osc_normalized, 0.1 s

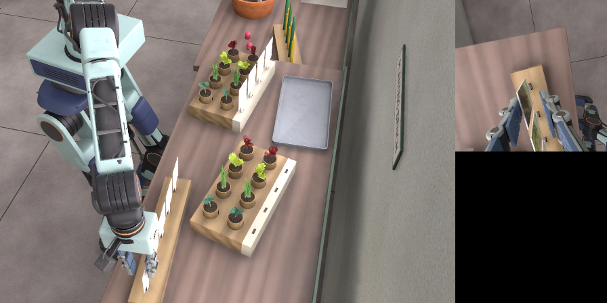R 471 -506 135, 0 0 -100, -97 -25 0, 31. Camera 823 -858 1091, -25 58 -77, 92 40 0

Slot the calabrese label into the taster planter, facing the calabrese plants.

[-0.001, 0.001, 0.002, 0.000, 0.000, 0.000, 1.00]
